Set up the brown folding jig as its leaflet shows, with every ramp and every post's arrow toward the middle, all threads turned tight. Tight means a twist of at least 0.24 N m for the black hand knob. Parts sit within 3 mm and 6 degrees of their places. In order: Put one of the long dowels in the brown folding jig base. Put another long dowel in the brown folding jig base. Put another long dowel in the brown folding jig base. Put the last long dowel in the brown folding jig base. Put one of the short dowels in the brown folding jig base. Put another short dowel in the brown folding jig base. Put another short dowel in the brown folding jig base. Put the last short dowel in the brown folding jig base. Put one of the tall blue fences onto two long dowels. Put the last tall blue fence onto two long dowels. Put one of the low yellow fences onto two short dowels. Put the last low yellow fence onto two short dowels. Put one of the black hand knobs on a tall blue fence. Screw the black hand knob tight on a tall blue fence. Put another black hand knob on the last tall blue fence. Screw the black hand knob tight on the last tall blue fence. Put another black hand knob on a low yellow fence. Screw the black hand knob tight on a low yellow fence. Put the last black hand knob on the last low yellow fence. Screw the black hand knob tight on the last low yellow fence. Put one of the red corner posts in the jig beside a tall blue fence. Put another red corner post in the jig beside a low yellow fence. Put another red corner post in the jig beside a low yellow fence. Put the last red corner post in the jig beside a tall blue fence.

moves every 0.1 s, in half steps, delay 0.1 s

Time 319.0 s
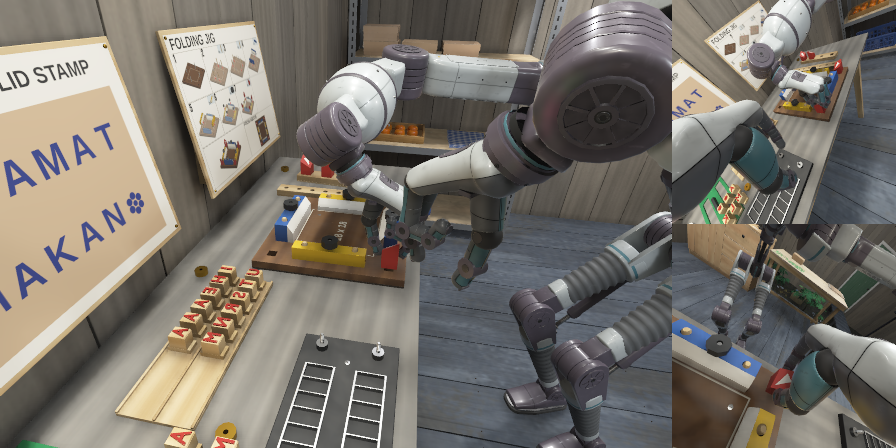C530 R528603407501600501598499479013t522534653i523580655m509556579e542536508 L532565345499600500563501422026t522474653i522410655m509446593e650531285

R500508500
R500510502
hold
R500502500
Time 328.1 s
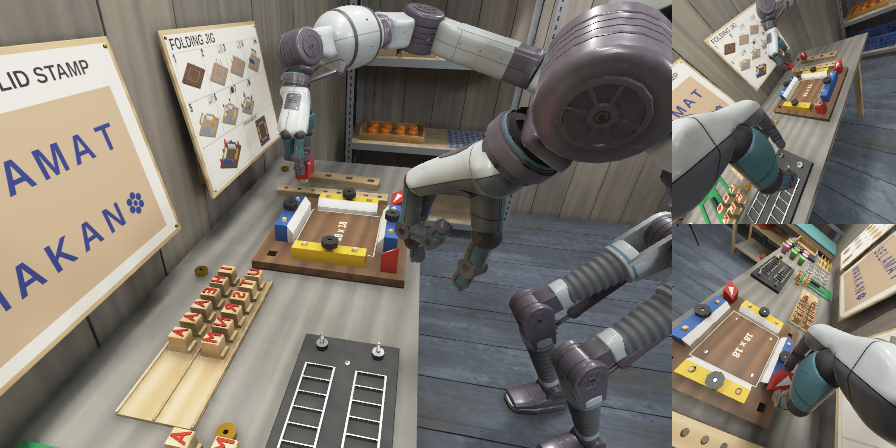C530 R480583466505598520478520405015t521532652i524579654m509555579e560515562 L532565345499600500563501422026t522474653i522410655m509446593e650531285

R477502400e462500414
R477500400500498502500e466502412
R477502400e472504412
R476506402500498502500e472510408
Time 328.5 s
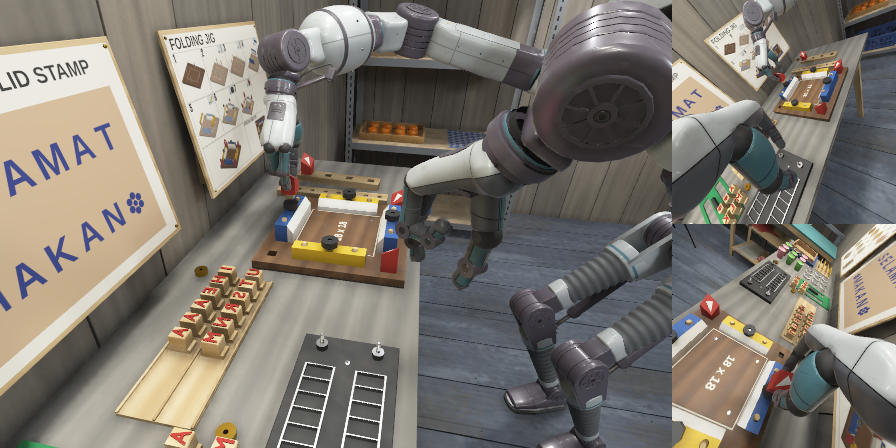C530 R474583444505598520479520404015t521532652i524579654m509555579e551515542 L532565345499600500563501422026t522474653i522410655m509446593e650531285

R476512404e476514408
R478532412498498502500e480522416
R482552426e482532428
R488562452500498502500t504521494e488534452
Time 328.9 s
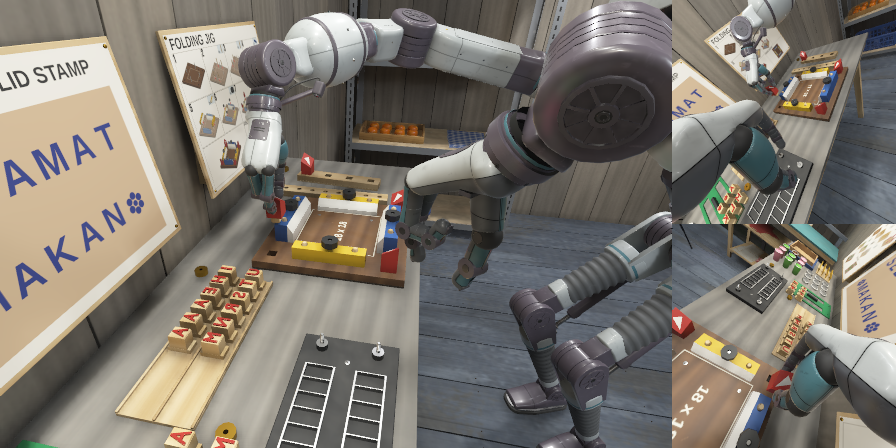C530 R469588423504598519480520404015t521532652i524579654m509555579e545518522 L532565345499600500563501422026t522474653i522410655m509446593e650531285

R492558476e492530476
R498550494e494526494 Le500498500
R500534500e498514502
R500514502e498506502
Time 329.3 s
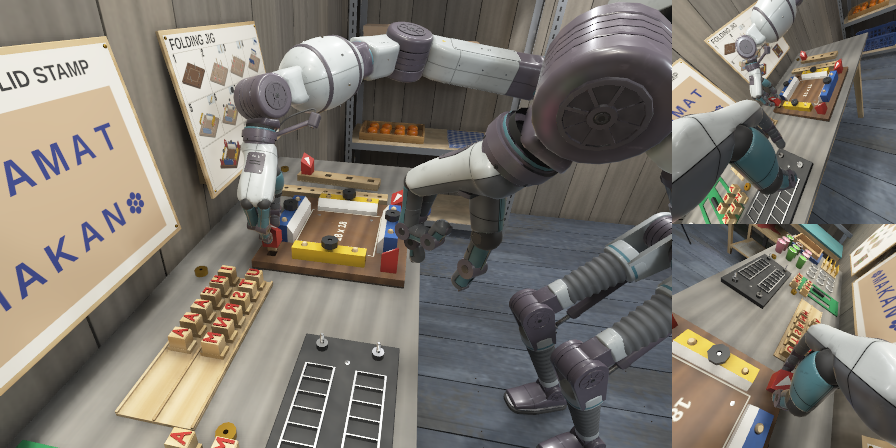C530 R467599418504598520481520404015t522533652i524580654m509555579e543526514 L532564345499600500563501422026t522474653i522410655m509446593e650531285

hold
hold
hold
hold
hold
